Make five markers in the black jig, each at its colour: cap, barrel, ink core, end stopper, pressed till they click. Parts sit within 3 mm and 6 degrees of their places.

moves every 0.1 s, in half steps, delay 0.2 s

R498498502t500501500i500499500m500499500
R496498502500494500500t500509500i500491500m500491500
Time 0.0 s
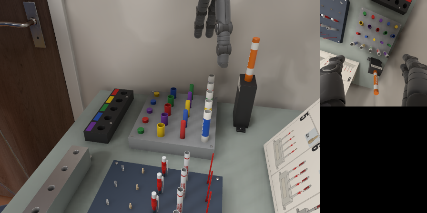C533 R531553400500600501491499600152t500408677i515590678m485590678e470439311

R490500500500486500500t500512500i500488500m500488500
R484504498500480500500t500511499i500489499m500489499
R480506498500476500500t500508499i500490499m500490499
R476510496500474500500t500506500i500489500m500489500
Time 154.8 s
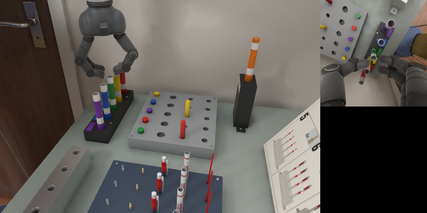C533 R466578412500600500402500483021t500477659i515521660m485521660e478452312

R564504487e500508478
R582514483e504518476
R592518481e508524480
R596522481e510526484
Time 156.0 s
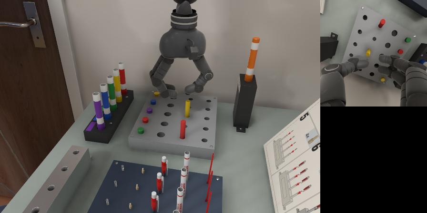C533 R516589401499600500402499483021t500477659i515521660m485521660e481461306

R502526502
R498518502
hold
hold
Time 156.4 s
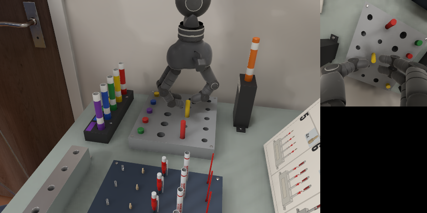C533 R518595401500600500402500483021t500477659i515521660m485521660e483466307

hold
R498498502
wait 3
Rt500505500i500495500m500495500
hold
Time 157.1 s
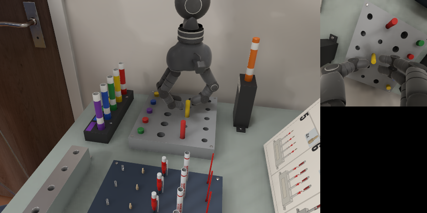C533 R518596401500600500402500483021t500477659i515521660m485521660e484466307

Rt500505500i500495500m500495500
Rt500503500i500495500m500495500
Rt500503500i500495500m500495500
Rt500503500i500495500m500495500
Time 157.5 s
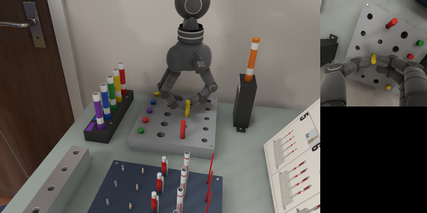C533 R518596401500600500402500483011t500483659i515516660m485516660e484466307

Rt500504500i500495500m500495500
Rt500499500i500501500m500495500
Rt500500499i500499499m500500499
Rt500502498i500497498m500500499
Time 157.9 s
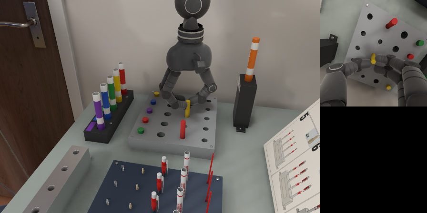C533 R518596401500600500402500483003t500485659i515512661m485510660e484466307

Rt500504498i500496498m500500499
hold
R498488502i500496498m500499499
R498472502
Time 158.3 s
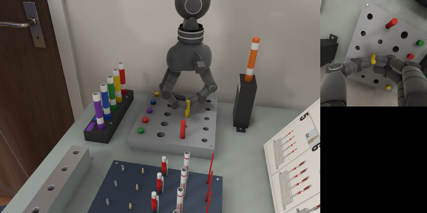C533 R518596401500600500402500483003t500485659i515513660m485509659e484466307

R498454502m500499500
R496444502e486470498
R486446506e486468502
R468450516
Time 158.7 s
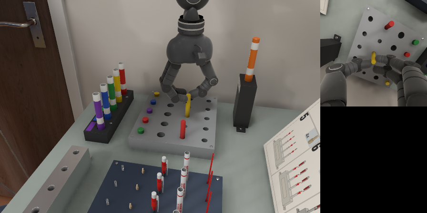C533 R518590401500600500402500483003t500485659i515513660m485508659e482464306

R444454525
R426452535
R415452539
R409450541e488470518
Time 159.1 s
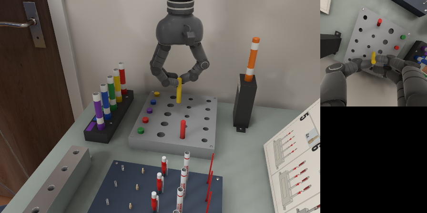C533 R510580405500600500402500483002t500485659i515513660m485508659e479457306

R409452543e488468522
R407454543e488470524
R407456543e490474526
R407458541e490476528
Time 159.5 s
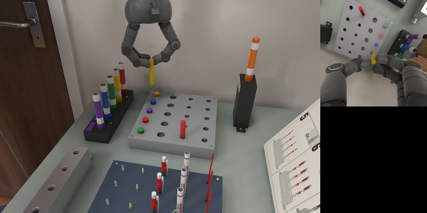C533 R492570413501600500402501483002t500485659i515513660m485508659e476450310

R415462539e492478528
R426472535e494484528
R448490525
R472510514
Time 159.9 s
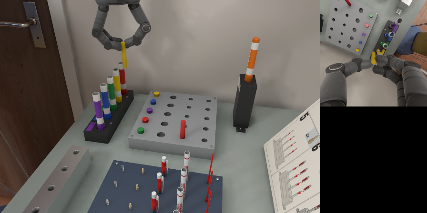C533 R474562421501600500402501483002t500485659i515513660m485508659e473443316

R488516506
R496510502
R498502502
hold
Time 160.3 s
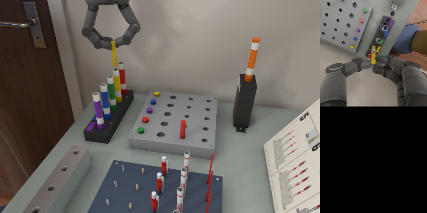C533 R468563423500600500402500483002t500485659i515513660m485508659e474443320

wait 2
R498500502
R498504502
R498508502
R496512502
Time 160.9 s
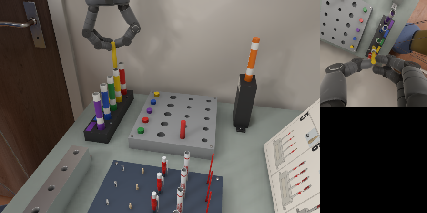C533 R468564423500600500402500483002t500485659i515513660m485508659e474444320

R496518502
R498522502
R498528502
R498534502
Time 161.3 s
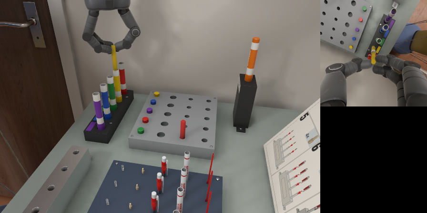C533 R468567423500600500402500483002t500485659i515513660m485508659e475446320

R498538502
R498536502e512522504
R498528502
R498518502
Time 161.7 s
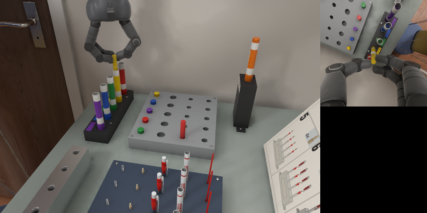C533 R468574423500600500402500483002t500485659i515513660m485508659e478450322

hold
hold
R498498500
hold
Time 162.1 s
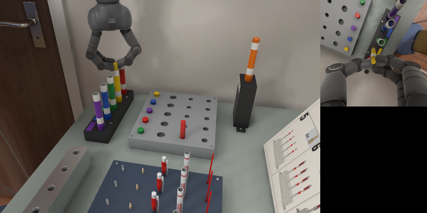C533 R468579423500600500402500483002t500485659i515513660m485508659e479453323

hold
hold
R498496502t500502499i500497499
R498494502t500501500i500499500
Rt500498500i500502500m500502500
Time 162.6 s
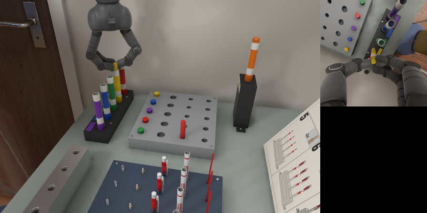C533 R468579423500600500402500483002t500485659i515513660m485508659e479453323

Rt500497500i500503500m500503500
Rt500496500i500504500m500505500
Rt500493500i500507500m500510501
Rt500495500m500510501
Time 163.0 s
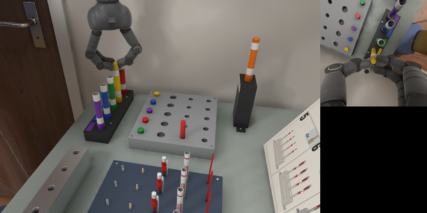C533 R468578423500600500402500483007t500483659i515515660m485510659e479452322

hold
hold
hold
hold
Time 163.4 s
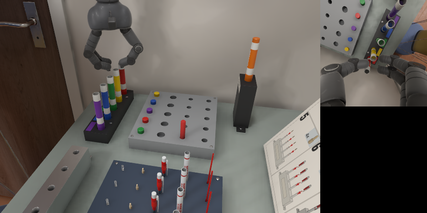C533 R468578423500600500402500483020t500478659i515521660m485520660e479452322

hold
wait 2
R508488492
R520482480
R539486460
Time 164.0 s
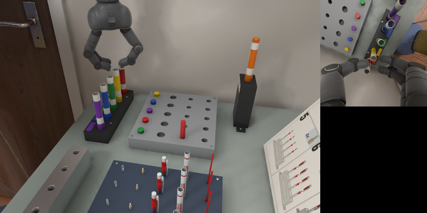C533 R468578423500600500402500483021t500477659i515521660m485521660e479452322

R555500445
R567510433e497512430
R573516427e495514430
R575520427e495516432
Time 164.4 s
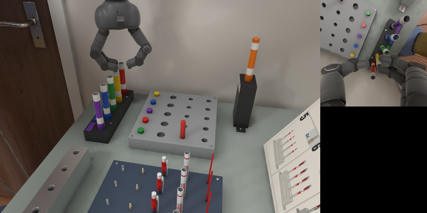C533 R476576415500600500402500483021t500477659i515521660m485521660e478452313

R575524427
R573524427
R573526427
R571530429
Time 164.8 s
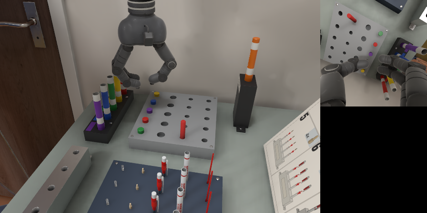C533 R492581400499600500402499483021t500477659i515521660m485521660e477456299

R567534433e499526458
R555534447e500524470
R539532460e502524480
R520532480e506524490
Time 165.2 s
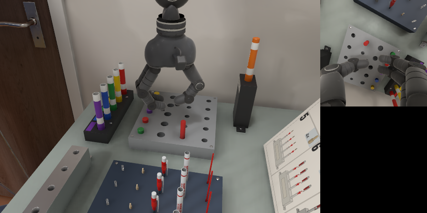C533 R508588384499600501402499483021t500477659i515521660m485521660e476461288

R506530492
R500518500
hold
hold
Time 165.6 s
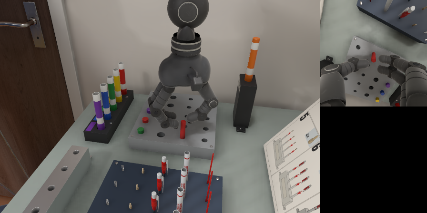C533 R514595379499600500402500483021t500477659i515521660m485521660e477465286

hold
R498498502
hold
hold
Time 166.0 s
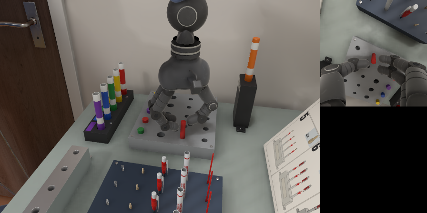C533 R514596379500600500402500483021t500477659i515521660m485521660e477466286

hold
Rt500506500i500494500m500495501
hold
Rt500505500i500494500m500495500
Rt500504500i500494500m500494500
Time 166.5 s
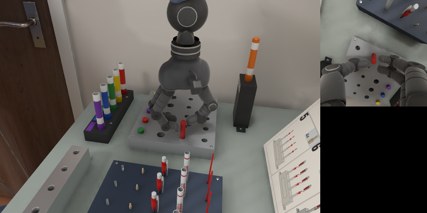C533 R514596379500600500402500483016t500480659i515518661m485518660e478466286

Ri500494500m500494500
Rt500503500i500494500m500494500
Rt500498499i500500499m500494499
Rt500501498i500498498m500499499
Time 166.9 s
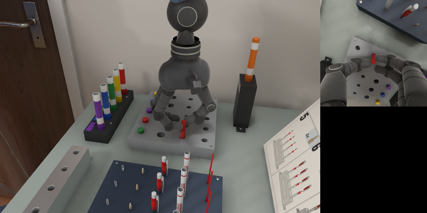C533 R514596379500600500402500483005t500485659i515512661m485512661e478466286

Rt500503497i500497497m500500498
Rt500504498
R498486502t500504499i500496499m500499499
R498468502
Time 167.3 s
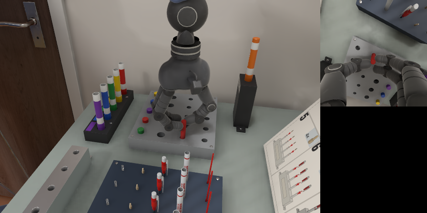C533 R514596379500600500402500483003t500485658i515512660m485509659e478466286

R496452502
R496446504i500495498
R488448516m500499500
R476454534e496474520
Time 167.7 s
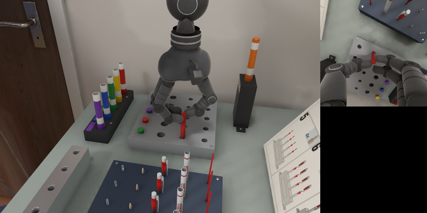C533 R513590379500600500402500483002t500485659i515512661m485508658e476463285

R459458553e500474534
R445458571e503474546
R437458579e505476552
R435458583e505476556
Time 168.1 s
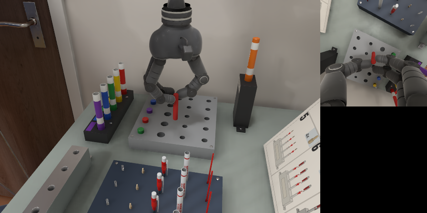C533 R508580386500600500402500483002t500485659i515512661m485507658e475457288

R435460583e505480560
R435460585e503478562
R435460585e501480564
R435462585e501480566
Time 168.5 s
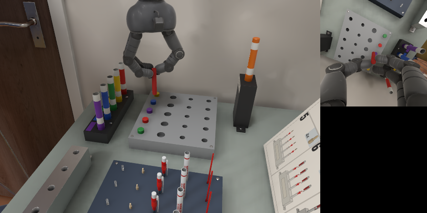C533 R494572404500600500402500483002t500485659i515512661m485507658e475451301

R435464585e499480568
R433464585
R437470579
R445478571
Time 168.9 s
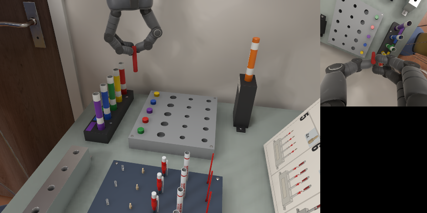C533 R481564421500600500402500483002t500485659i515512661m485507658e475445316

R459492551
R478510528
R492516510
R498510502
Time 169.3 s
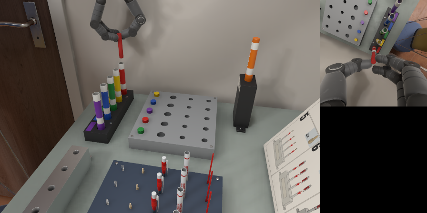C533 R471561434500600500402500483002t500485659i515512661m485507658e474443329

R498502502
hold
hold
hold
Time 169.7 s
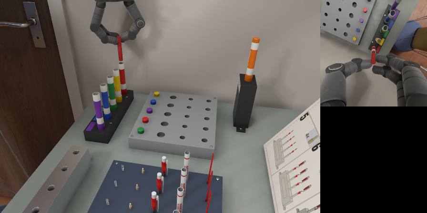C533 R471564434500600500402500483002t500485659i515512661m485507658e475445330

hold
R498500502
R496504502498500500500
R496508502
R498512502
R498518500
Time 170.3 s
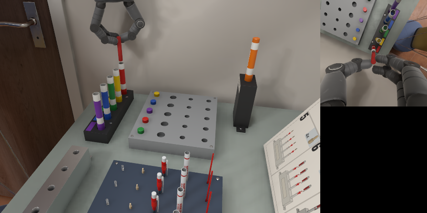C533 R471564434500600500402500483002t500485659i515512661m485507658e475445331

R498522500e506510506
R498528502
R496534504
R496538502i500494497
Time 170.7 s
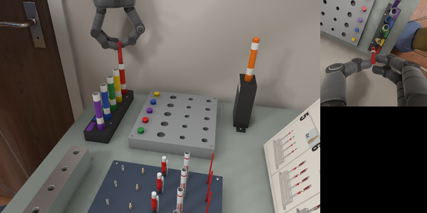C533 R471568434500600499402499483002t500485659i515512661m485507658e476447332

R498536502
R498528502
R498518502
R498508500
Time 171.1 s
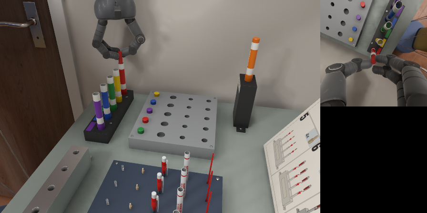C533 R470576434499600499402499483002t500485659i515512661m485507658e479451334

hold
hold
R498498502
Rt500502499i500495498
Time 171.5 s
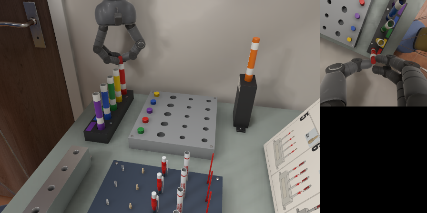C533 R470579434500600499402499483002t500485659i515512661m485507658e480453334

R498496502t500501500i500498499
Rt500499500i500501500m500501500
R498496502t500498500i500502500m500502500
Rt500496500i500504500m500504500
R498496502t500495500i500505500m500505500
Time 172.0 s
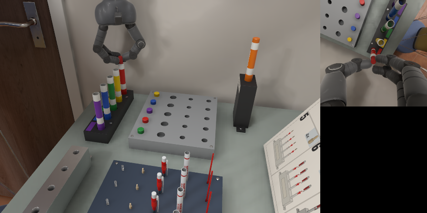C533 R470578434500600499402500483003t500484659i515513661m485507658e480453334

Rt500494500i500507500m500511501
Ri500505499
Rm500507501
hold
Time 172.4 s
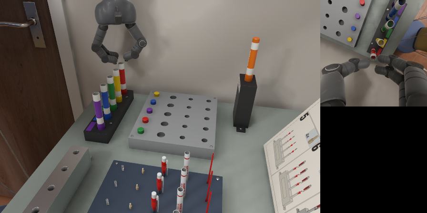C533 R470578434500600499402500483017t500478659i515519661m485516659e480453334

Rm500502501
R500498500t500498500i500503500m500504501
R508490488
R518482474m500502500
R537482450
